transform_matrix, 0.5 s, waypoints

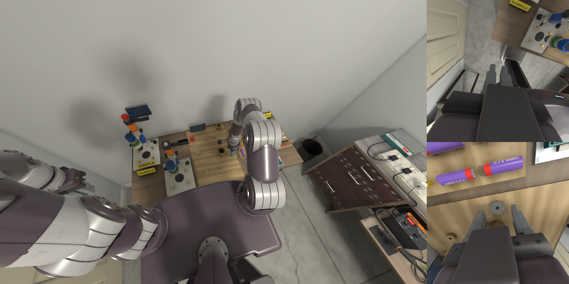R 417 -265 42, -1 0 -100, -100 0 1, 58. L 232 371 416, 0 0 -100, 14 -99 0, 13. Base. Camera 8 -18 926, 50 -14 -86, -27 -96 0
right matrix: 0.000 -1.000 -0.011 0.417 -1.000 0.000 0.001 -0.265 -0.001 0.011 -1.000 0.042; gripper: 0.058
left matrix: 0.990 0.140 0.005 0.232 0.140 -0.990 -0.001 0.371 0.005 0.002 -1.000 0.416; gripper: 0.013
base: 0.000 0.000 0.000

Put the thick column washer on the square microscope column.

right matrix: -0.009 -1.000 -0.011 0.418 -1.000 0.009 0.001 -0.267 -0.001 0.011 -1.000 0.018
left matrix: 0.990 0.140 0.005 0.232 0.140 -0.990 -0.002 0.371 0.005 0.003 -1.000 0.416
